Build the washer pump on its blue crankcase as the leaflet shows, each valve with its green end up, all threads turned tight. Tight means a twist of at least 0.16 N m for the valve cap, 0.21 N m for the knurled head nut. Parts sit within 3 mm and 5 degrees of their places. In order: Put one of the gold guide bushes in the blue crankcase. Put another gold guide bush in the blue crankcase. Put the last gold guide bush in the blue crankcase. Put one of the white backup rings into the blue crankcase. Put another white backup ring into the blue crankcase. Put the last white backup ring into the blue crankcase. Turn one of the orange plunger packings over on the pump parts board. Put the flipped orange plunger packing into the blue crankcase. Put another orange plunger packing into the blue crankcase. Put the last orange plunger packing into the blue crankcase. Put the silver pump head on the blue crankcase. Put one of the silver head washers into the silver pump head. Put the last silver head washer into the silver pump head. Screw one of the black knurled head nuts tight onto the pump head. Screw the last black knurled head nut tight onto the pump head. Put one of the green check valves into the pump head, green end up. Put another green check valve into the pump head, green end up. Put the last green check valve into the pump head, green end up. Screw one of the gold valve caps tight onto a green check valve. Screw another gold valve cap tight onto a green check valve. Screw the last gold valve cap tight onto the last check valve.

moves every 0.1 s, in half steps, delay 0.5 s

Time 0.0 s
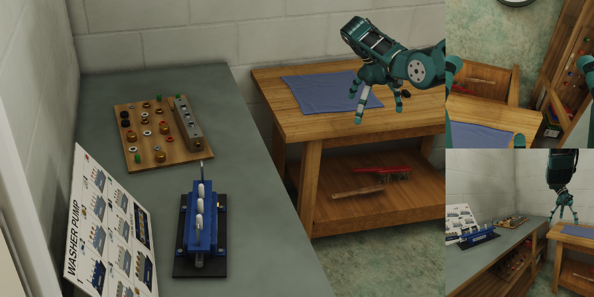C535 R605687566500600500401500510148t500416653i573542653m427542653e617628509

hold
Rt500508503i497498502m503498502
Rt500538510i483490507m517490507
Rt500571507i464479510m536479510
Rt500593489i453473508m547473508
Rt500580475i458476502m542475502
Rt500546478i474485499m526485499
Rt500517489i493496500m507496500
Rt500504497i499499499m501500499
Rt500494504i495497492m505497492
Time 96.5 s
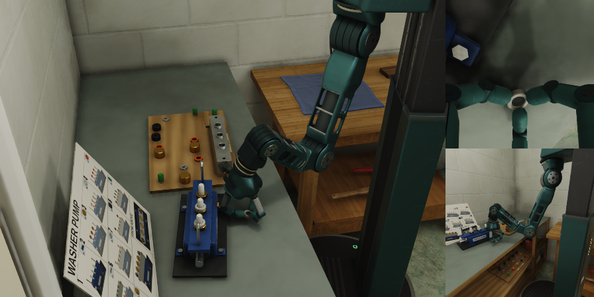C535 R515732500517599501598483508020t500480635i515509636m485509636e563708538

Rt500501500i496498498m504497497
Rt500499500i501500500m499500500
Rt500499499m499501500
Rt500498499i502501500m498501500
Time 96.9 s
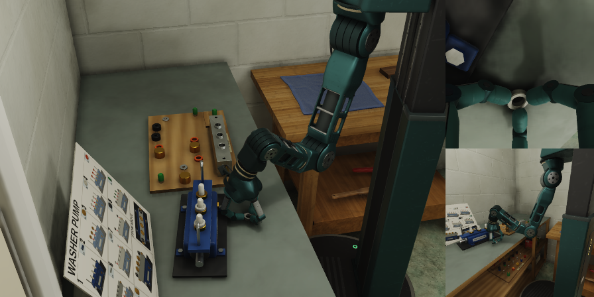C535 R515734500517599501598483508020t500480635i515509636m485509636e564708539

Ri503502500m498501500
Rt500495500i507504500m494504500
Rt500490502i511506500m489506500
Rt500492501i510506501m490506501
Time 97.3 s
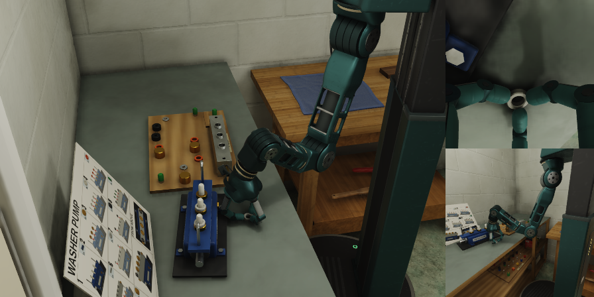C535 R515734500517599501598483508022t500478636i515509636m484509636e564708539

Rt500492502
Rt500493502
Rt500493502
Rt500493502
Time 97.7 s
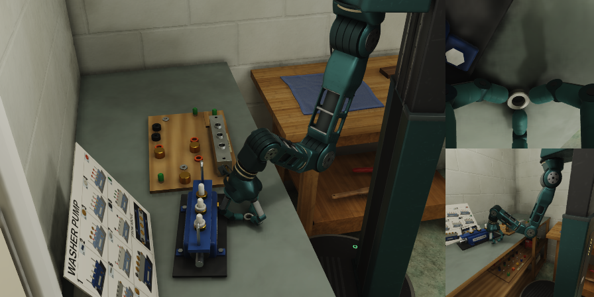C535 R515734500517599501598483508038t500473635i524514636m476514636e564708539

Rt500493502
hold
Rt500492503
hold
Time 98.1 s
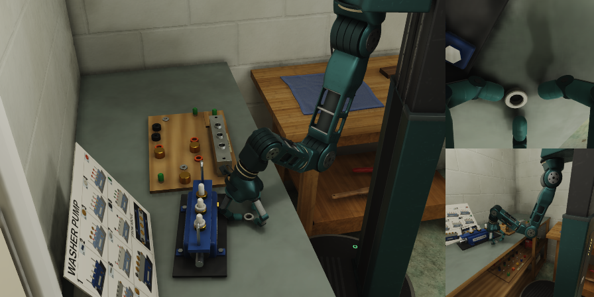C535 R516734500516599501598484508047t500470636i528516637m472516637e564709539

hold
R492500499t500491503
R492494499
R492486499
R493480501t500492502
R494486499t500494501
Rt500501500
Rt500502499
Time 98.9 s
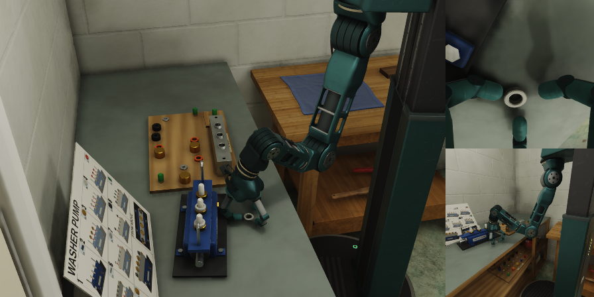C535 R516733500516599501598484508048t500468637i528516637m472516637e564708539

Rt500503499
R498498501t500503499
R498490501e499492498
R498478501t500502499e499476498
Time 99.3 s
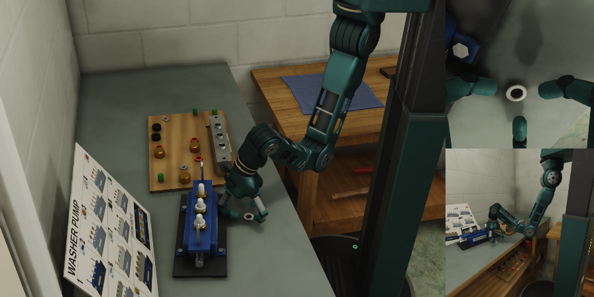C535 R515730500517599501598483508052t500462639i528516637m472516637e563708537

R500464500e499462498
R500452500t500501499e498456497
R500450500e496456495
R500454500e498458497
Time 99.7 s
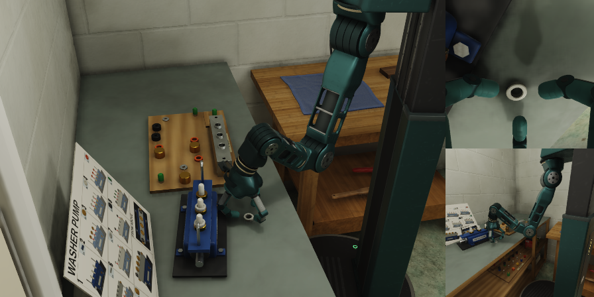C535 R515730500517599501598483508050t500466638i528516637m472516637e562707537

R500458500e499458498
R500458500e500458500
R500460500e500458500
R500460500e500458500
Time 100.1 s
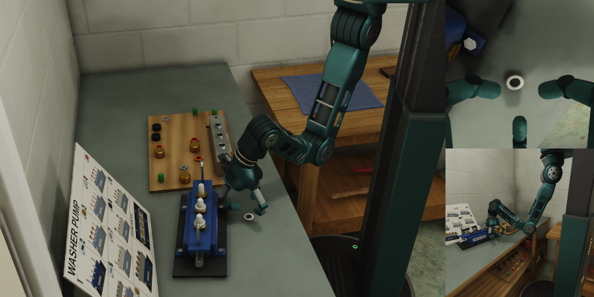C535 R515720500517599501598483508048t500467636i528516637m472516637e562698537

R501460502e500460500
R500466500e502462503
R500480500e507468505
hold
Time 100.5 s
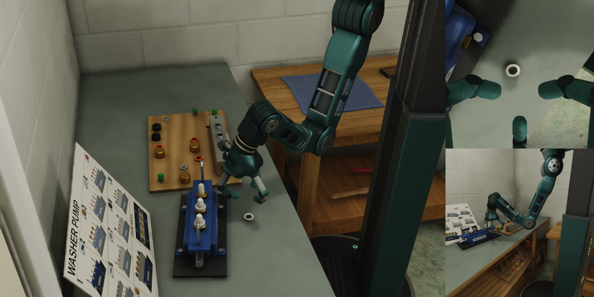C535 R515710500517599501598483508048t500468636i528516637m472516637e562689537

hold
hold
hold
hold
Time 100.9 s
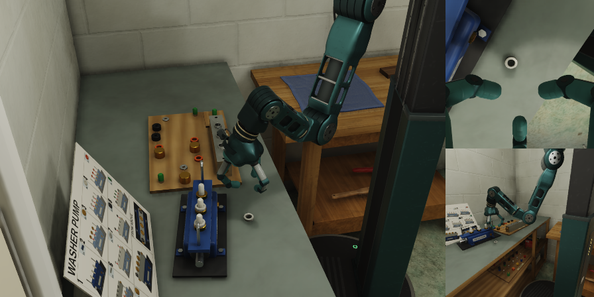C535 R514704500517599501598483508048t500468636i528516637m472516637e562681537

R500504500501504502500
R499508498501508502500
R499516498502516503500
R499524498504526505500
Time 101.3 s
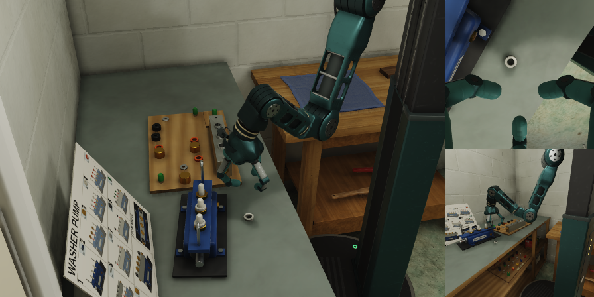C535 R515703500517599501598483508048t500468636i528516637m472516637e562681537

R500530500505532506500
R500532500503532508500
R500532500503532508500
R500534500503534508500
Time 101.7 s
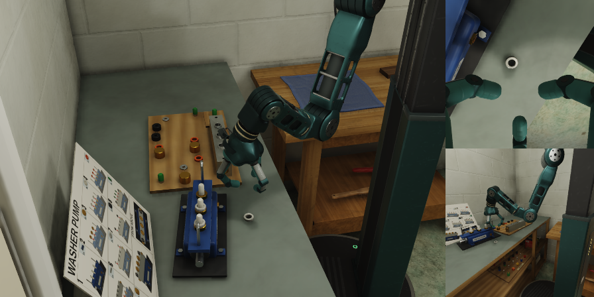C535 R514705499515599501599485501048t500468636i528516637m472516637e563681537

R500534500503534508500
R500534500503534508500
R502532499502534509500
R503532500501534507500
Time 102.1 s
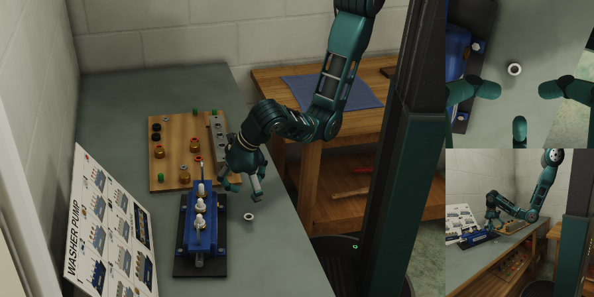C535 R514712499511599500597490477048t500468636i528516637m472516637e566682538

R501528502499530506500
R500524500501526504500
R500520500501520504500
R499514498500514503500
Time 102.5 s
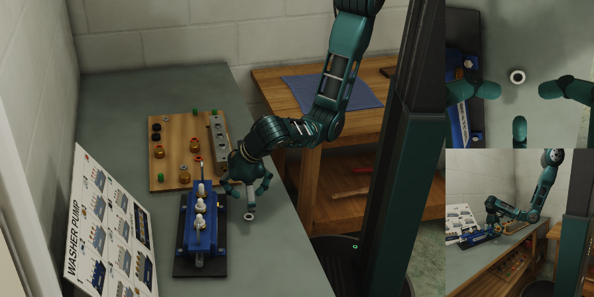C535 R514720499505600500588496452048t500468636i528516637m472516637e568682538

R500508500500508503500
R500504500501504502500
R500502500500502500500
R500500500
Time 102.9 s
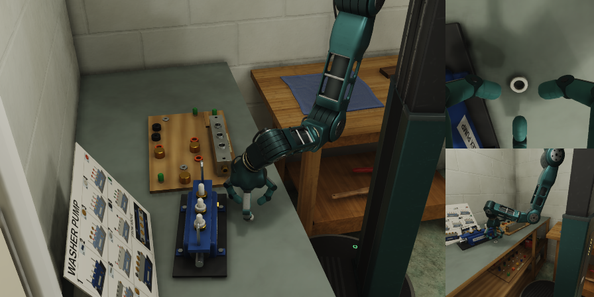C535 R514725499501600500577499436048t500468636i528516637m472516637e568682538

hold
hold
R502516499t500502500i497499500m502499500
R502532499t500505500i496497500m504498500
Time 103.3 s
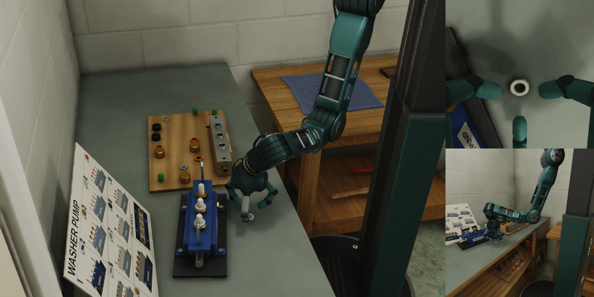C535 R514727499500600500574500433048t500468636i528516637m472516637e568682537

R501536502
R500530500i496497500m505497500
R500522500t500505501i496497500m505497500
R500512500i496497500m505497500
R501506502t500504500i496497500m505497500
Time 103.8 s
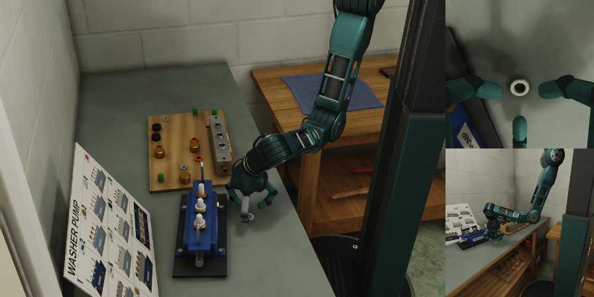C535 R514729499500600500574500433046t500469636i527516637m473516637e568682538

R501508502t500503500i496498500m504497500
Rt500503500i496498500m504498500
Rt500503500i496498500m504498500
Rt500498501i500500501m501499501
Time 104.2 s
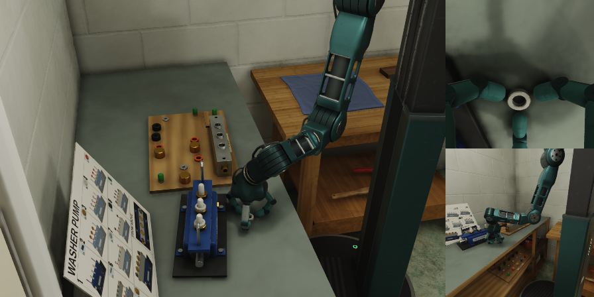C535 R514735499500600500574500433034t500474637i522513636m478512636e569683538

Rt500500499i498499499m502499499
Rt500501499i496498498m504498498
Rt500502499
R501502502t500505498i494496497m506496497
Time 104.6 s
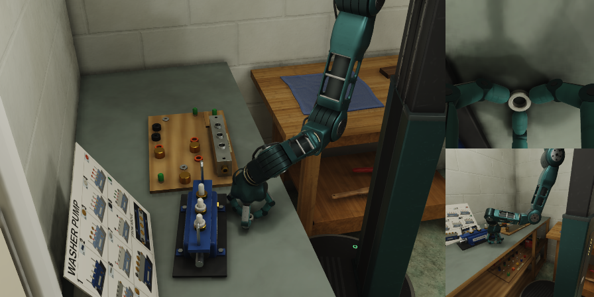C535 R514735499500600500574500433025t500478636i518510636m483510636e569683538

R501490502t500511495i487492491m513492491
R501470502t500517490i479488483m521488483
R500438500t500517489i478487481m522487481
R497414500t500515489i482489486m520488482
R487404500498492501500t500513490i485491490m518489484
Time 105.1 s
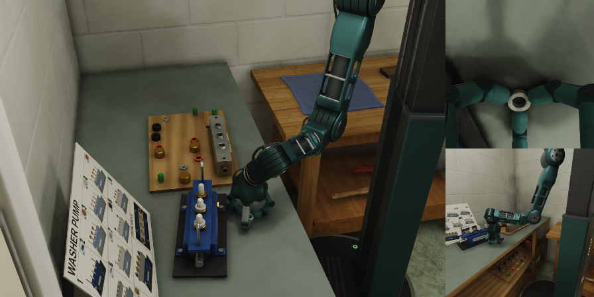C535 R514735499500600500574500433023t500478635i517510635m484509635e569683538

R473408501498480501500t500511491i487493493m516490487
R460428501502470499500t500509492i490494495m514491489
R450450501503466498500t500508493i491495496m512492490
R446466502502464499500t500507494i492495496m511493491
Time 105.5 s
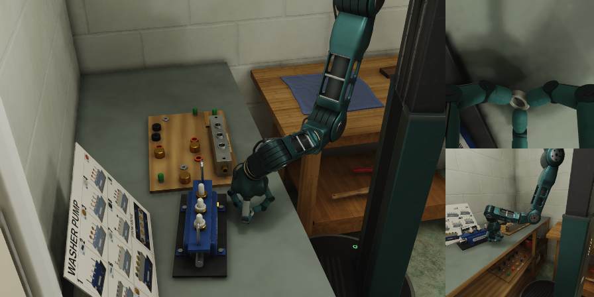C535 R514726499500600500574500433019t500481636i515508633m485509636e568682537

R447476501500462500500i493496497m511493491
R448482503500462500500m511493491
R448484503500462500500m511493491
R448486503500464503500
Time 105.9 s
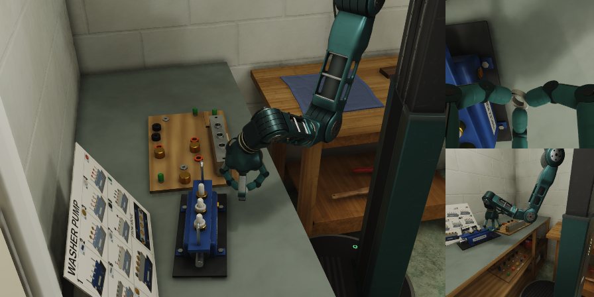C535 R508708499500600500584500446020t500480636i515508634m485509636e561679533

R453488502500466503500
R460494501498470501500m511492491
R466496502498476501500m511492491
R476502501500482500500m511492491
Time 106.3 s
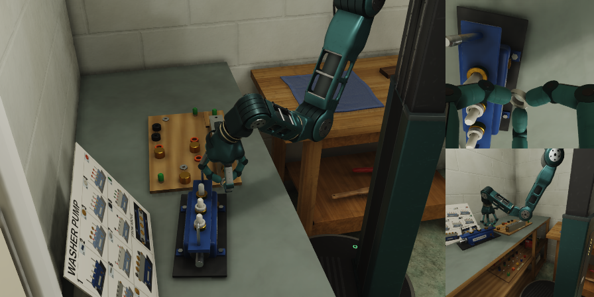C535 R496703500501600500596499471020t500480636i515508634m485509636e555677532

R486506501500488500500m511492490
R494504499m511492490
Rm511492490
R500500500m511492490
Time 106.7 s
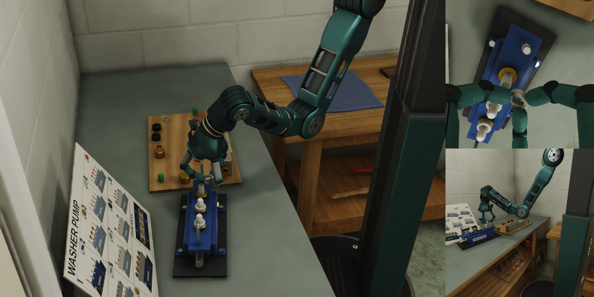C535 R486701500500600500600500495020t500480636i515508634m485509636e550675533

Rt500508494m511492490
R501500502m511491490
R510496500497500502500i493496497m511491489
R524496499491500505500m511491489
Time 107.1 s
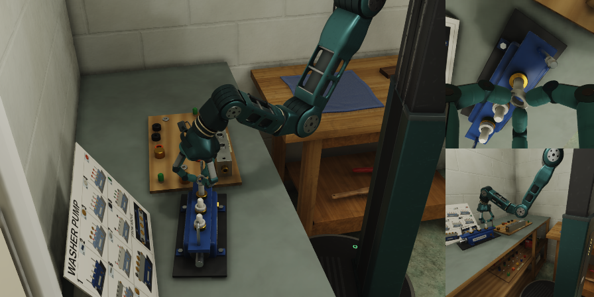C535 R483701500500600500600500503020t500480636i515509634m485509636e549675533

R547504498485500507500m511491489
R567514501480500511500m511491490
R581524499476500514500m511491490
R588532499472500517500m511491490
R584546500474500515500m511491489
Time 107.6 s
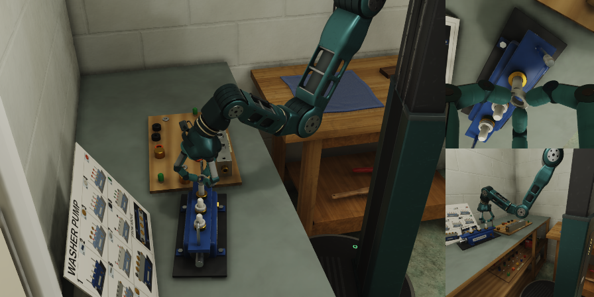C535 R486701500498600497600502503020t500480636i515509635m485509636e552676535

R574558500477500513500i493496497m511491489
R551568500483500508500m511491489
R527572499490500503500m511491489
R512566498496500501500m511491490
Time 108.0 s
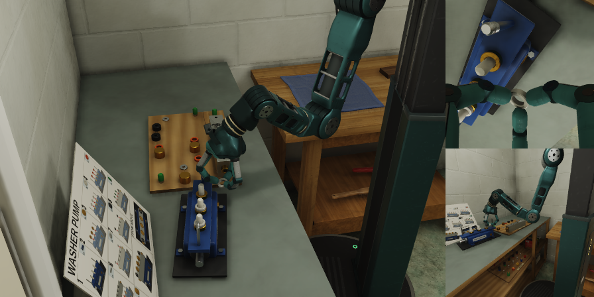C535 R502706499488597480599513501020t500480636i515509635m485509636e571685547

R503554500t500507495i495496498m509491491
R500538500t500505496i497498500m508493493
R500524500m508493493
R500512500t500505498i492495495m508496496
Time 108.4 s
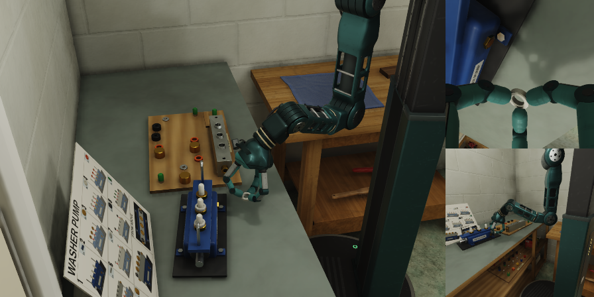C535 R514719499481593468598520499020t500480636i515509635m485509636e588686561

Rt500499504i502501501m493504506
hold
Rm493504505
Rt500499501
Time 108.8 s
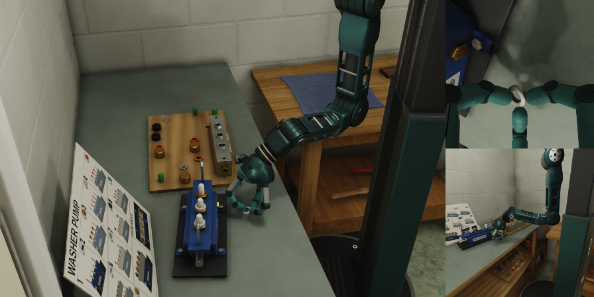C535 R514728499481593467598520499010t500484632i513507635m492505630e590686563

hold
R500494500
R500484500e500484500
R500476500e500472500
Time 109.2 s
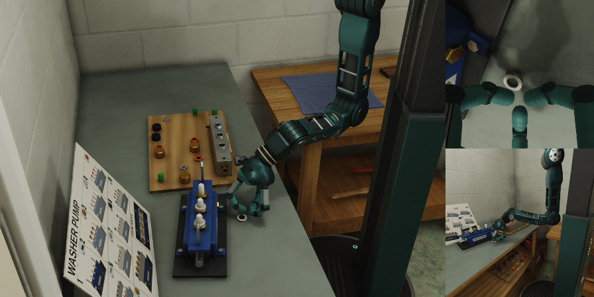C535 R514729499481593467598520499016t500484636i514508636m486508636e590686563

R500478500e500474500
hold
hold
hold
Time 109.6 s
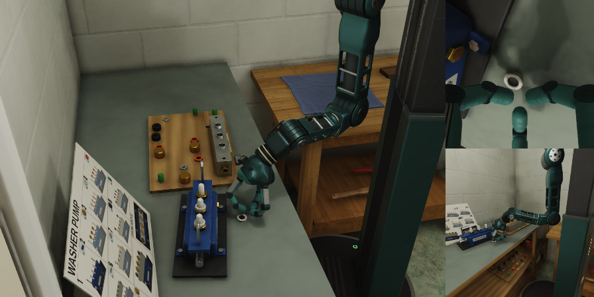C535 R514727499481593467598520499017t500483636i514508636m485508636e590685563

hold
R500500500502502499500t500499500i501501500m499501500
R499500498500506497500t500493500i506503500m494503500
R499500498500508497500t500488501i511506500m489506500
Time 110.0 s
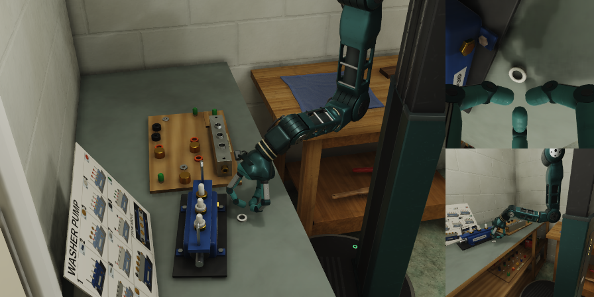C535 R514724499481593467598520499017t500483636i514508636m485508636e590682563

R497500500500508497500t500486501i512507501m488507501
R497498500502506496500t500491500
R499498498501506494500m495503500
R499500498502512493500
R497500500504518492500
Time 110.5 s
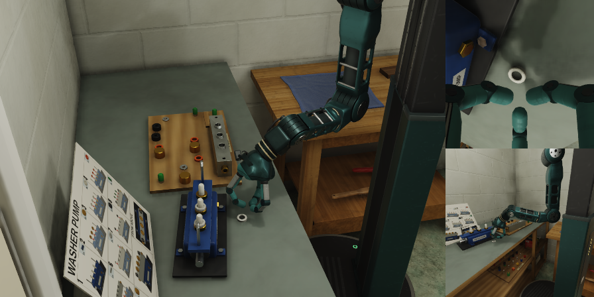C535 R514725499481593468598518496024t500479636i517510636m483510636e589682562

R494498499504526489500
R493500498506532485500
R492500496508534484500
R492500496506534485500
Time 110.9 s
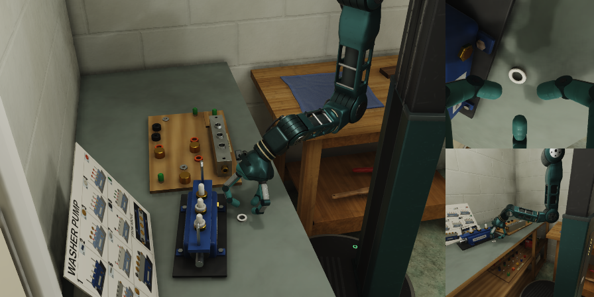C535 R514724499483594470598515491047t500468637i527516637m472516637e587682560

R493500498507534487500
R494502499507536487500
R493502498508536488500
R493502498508534488500
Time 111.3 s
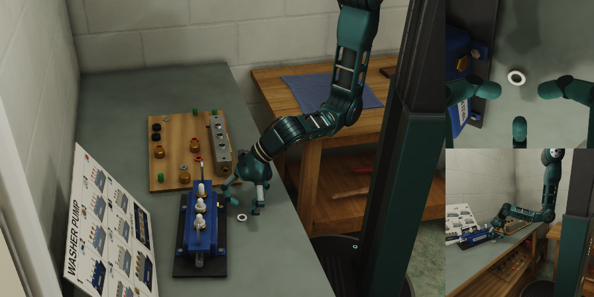C535 R512724498486596476596507471048t500468637i528516637m472516637e581682553

R493502498508534488500
R494504499510534490500
R496504498511532491500
R497504500509528493500
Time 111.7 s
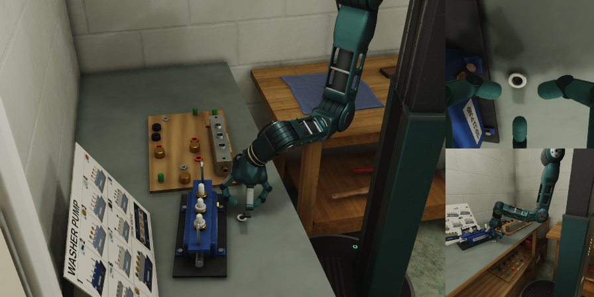C535 R511725498491598484585499447048t500468637i528516637m472516637e574680545

R497502500506520495500
R497502500503512498500
R500502500502508499500
R500500500502506499500
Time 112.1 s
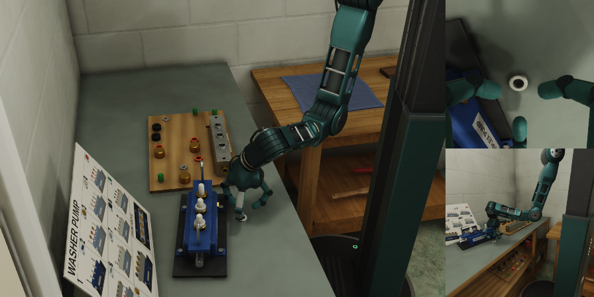C535 R510726498496600493568498427048t500468637i528516637m472516637e567678537

R500500500502504499500
R500500500502504499500
R500502500502504499500
R500502500502504499500
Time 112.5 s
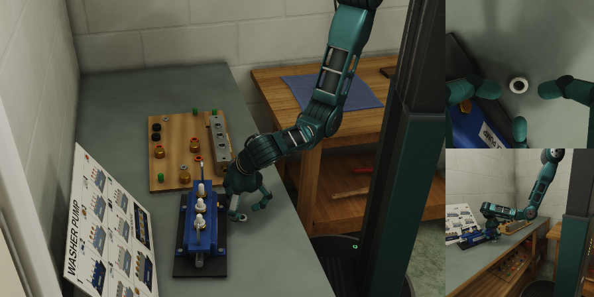C535 R510726498498600497557499418048t500468637i528516637m472516637e564676534

R500500500502504499500
R500500500502504499500
R500500500500504500500
R500500500500504500500
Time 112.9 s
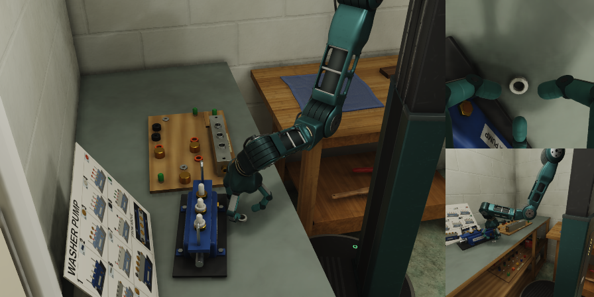C535 R510726498499600499554499416048t500468637i528516637m472516637e563676533

hold
hold
R500518500502500499500t500505500i496498500m505497500
R500534503
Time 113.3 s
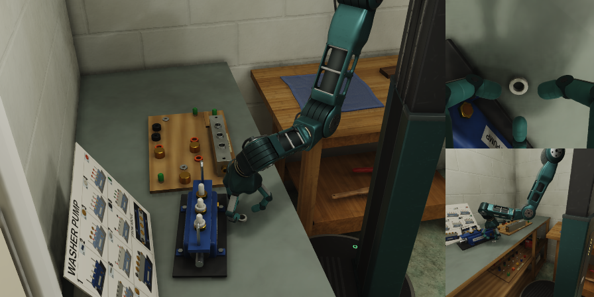C535 R510727498500600500552500414048t500468637i528516637m472516637e562675533

R500536503i495497500
R501530502t500505500i495497500m505497500
R500520500t500505500i495497500
R500512500i495497500m504497500
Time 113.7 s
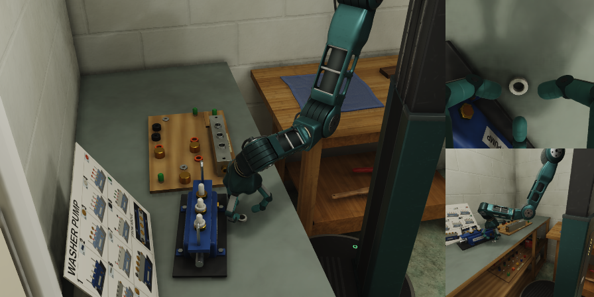C535 R510727498500600500550500414048t500468637i528516637m472516637e562675532

R500508500t500503500i495497500m504497500
Rt500503500i496498500m504498500
Rt500503500i496498500m504498500
Rt500503500i496498500m504498500
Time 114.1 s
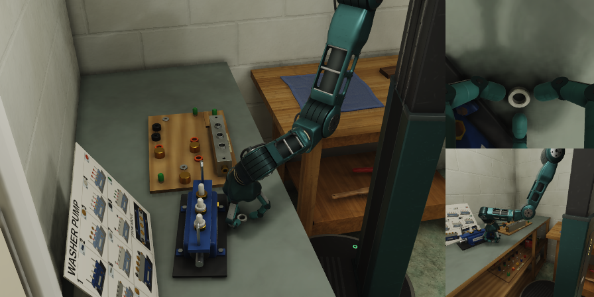C535 R510734499500600501550500414035t500474637i522513637m478513637e562675532

Rt500499500i499500500m501500500
Rt500501499i497498498m503498498
Ri496498497
Rt500502499
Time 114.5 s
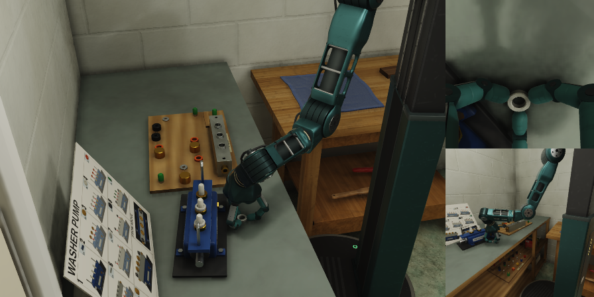C535 R509735498500600500550500414025t500478636i517510636m482510636e562675532

Rm504498498
R501502502t500503499i496497498
R501498502m504497498
R500490500
R500484500
R500478500
R500476500
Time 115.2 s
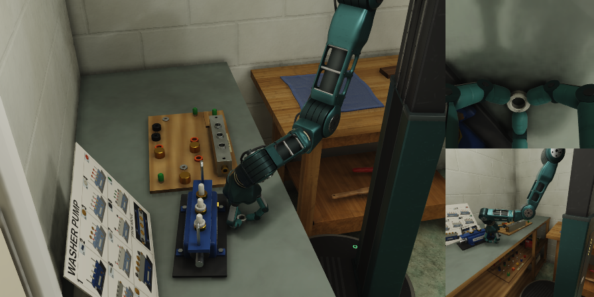C535 R509735498500600500550500414022t500479635i516509635m484510635e562675532

R500472500
R500472500
R500482500
hold
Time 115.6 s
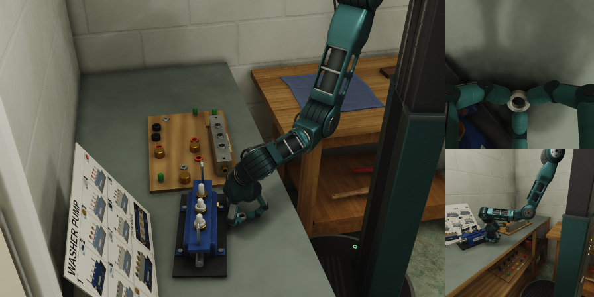C535 R510731499500600501550500414022t500479636i516509635m484509635e562675532

hold
hold
R500490500497500502500
R500478500495500507500
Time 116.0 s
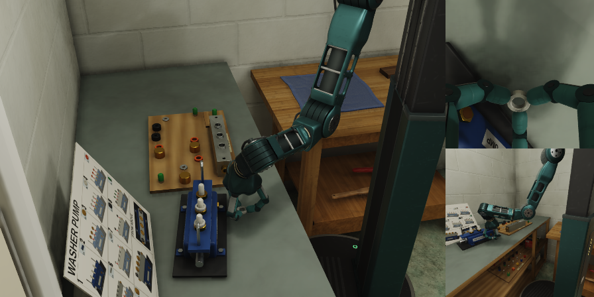C535 R510727499500600501550500414022t500479636i516509635m484509635e562675532

R501468502490500513500
R500458500486500518500
R493444498486500518500
R481434492487496516500
R459440481495492509500
